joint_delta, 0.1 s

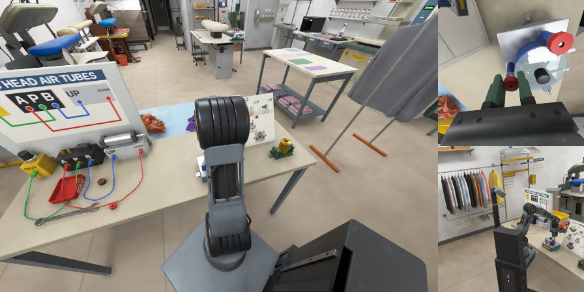R joints 38 14 113 1 52 -98, 378 -248 130, 1 0 -100, -86 50 -1, 26. Torso joints 495. Base. Head -48 45. Camera -6 106 665, 47 -52 -71, -74 -67 0

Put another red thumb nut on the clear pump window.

R500504503500493500489 B500500500 E501500
